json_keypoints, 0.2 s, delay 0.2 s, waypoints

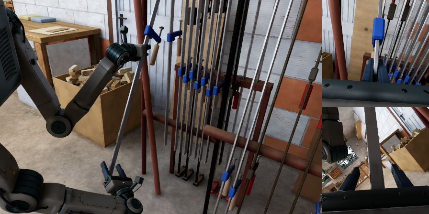R 424 70 726, -32 92 21, 72 39 -58, 70. L 605 363 1147, 64 77 -5, 77 -63 11, 8. Camera 471 -714 1406, 17 87 -46, 98 -17 3
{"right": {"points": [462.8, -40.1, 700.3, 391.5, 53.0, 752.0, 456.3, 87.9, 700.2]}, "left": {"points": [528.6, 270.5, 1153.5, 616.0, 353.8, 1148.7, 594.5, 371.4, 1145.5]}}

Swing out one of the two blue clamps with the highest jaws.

{"right": {"points": [461.5, -38.9, 699.5, 390.5, 53.6, 752.7, 455.5, 89.1, 701.5]}, "left": {"points": [528.0, 268.4, 1153.9, 612.4, 354.3, 1151.2, 597.0, 366.9, 1148.9]}}
